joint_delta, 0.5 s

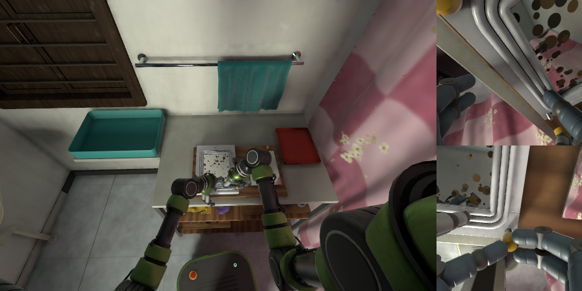R joints 2 -5 109 39 -103 96, 424 -167 853, 0 -3 -100, 3 -100 3, 5, tips 0 -10 128, 12 11 131, -12 11 131. L joints -29 -5 99 36 -52 152, 417 -73 828, -6 -33 -94, 64 -74 22, 80, tips 0 49 146, 12 -47 147, -12 -47 147. Torso joints 667. Base. Head -11 54. Camera 98 -13 1663, 57 -12 -81, -20 -98 0

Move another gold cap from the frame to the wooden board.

R594648333499491457495t500507498i500490493m500489492 L503518540466414542496t500495501i500500500m500500500 B500500500
